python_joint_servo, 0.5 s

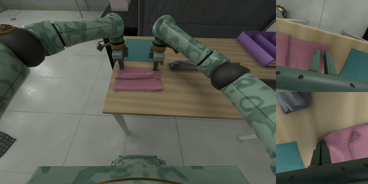R joints 88 14 -63 69 111 -128 5, 635 -99 14, 0 2 -100, -100 3 0, 2. L joints 109 15 -100 65 126 -98 -12, 646 94 17, 0 0 -100, 100 -2 0, 12. Torso joints 163. Base. Head 0 57. Camera 221 0 400, 54 0 -84, 0 -100 0
right.servo_j([1.543, 0.251, -1.098, 1.212, 1.929, -2.233, 0.092])
right.gripper.move(0.002)
left.servo_j([1.910, 0.255, -1.753, 1.130, 2.192, -1.708, -0.205])
left.gripper.move(0.012)
torso.move(0.163)
base.move(0.000, 0.000, 0.000)
head.move(-0.002, 0.999)

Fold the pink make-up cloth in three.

right.servo_j([1.539, 0.250, -1.098, 1.208, 1.925, -2.230, 0.088])
right.gripper.move(0.000)
left.servo_j([1.916, 0.240, -1.757, 1.093, 2.208, -1.715, -0.226])
left.gripper.move(0.030)
head.move(-0.005, 0.998)
